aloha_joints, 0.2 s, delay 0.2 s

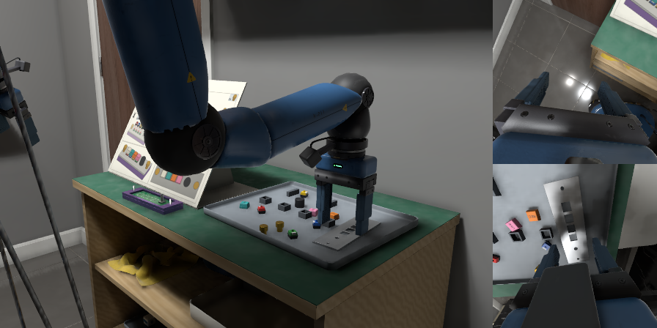R joints 31 6 95 0 -102 -8, 418 -418 36, 0 0 -100, -40 -92 0, 66. L joints 20 -8 127 0 -91 150, 445 349 148, 44 16 -88, -12 -96 -24, 94. Torso joints 705. Camera -311 -495 329, 91 32 -25, 33 -94 0
[0.353, -0.137, 2.211, 0.002, -1.584, 2.614, 1.00, 0.540, 0.106, 1.666, 0.000, -1.772, -0.133, 0.70, 0.705]

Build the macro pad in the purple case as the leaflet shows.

[0.353, -0.137, 2.210, 0.002, -1.583, 2.614, 1.00, 0.539, 0.102, 1.611, 0.000, -1.711, -0.133, 0.70, 0.705]
